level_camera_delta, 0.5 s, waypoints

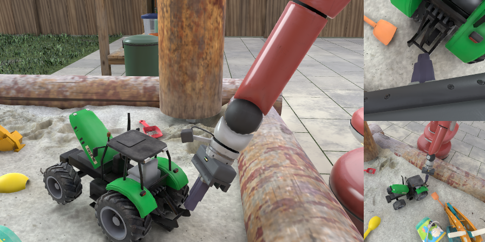R 19 430 614, -49 86 -14, -29 0 96, 0. Camera 514, 0 36 93, 100 0 0

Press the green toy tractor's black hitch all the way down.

R501515499500500499500
